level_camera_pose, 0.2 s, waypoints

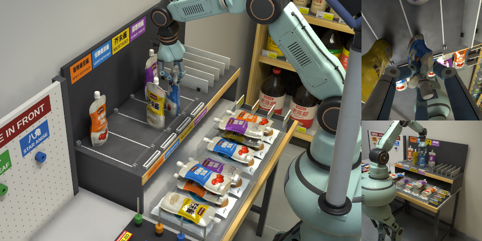R 20 898 1455, 17 98 5, 94 -17 29, 5, tips 0 -10 147, 9 5 148, -9 5 147. Base. Camera 1214, 3 60 80, 100 -4 0
R505725614517598505594483529005t500500500i500500500m500500500 B500500500

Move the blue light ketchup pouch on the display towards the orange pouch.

R505723614517598505594483529000t500508496i489494494m511494494
